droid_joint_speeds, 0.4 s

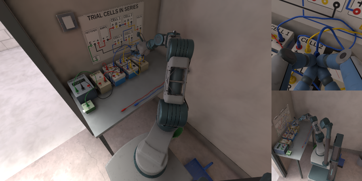R joints 65 -23 37 79 -51 23 102, 685 -317 188, 74 31 -60, -4 -87 -49, 4, tips 0 -14 156, 12 0 156, 0 9 154, -7 0 153. Torso joints 527. Base. Head -34 50. Camera 4 120 695, 53 -36 -77, -56 -83 0

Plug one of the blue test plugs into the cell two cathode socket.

[-0.18, 0.12, 0.48, -0.25, -0.09, -0.35, 0.04, 1.00, 0.000, 0.000, 0.000, 0.000, 0.000, 0.000, 0.000, 0.000, 0.000, 0.000, 0.000, 0.000, 0.000, 0.000, 0.000, 0.000, 0.00, 0.00]
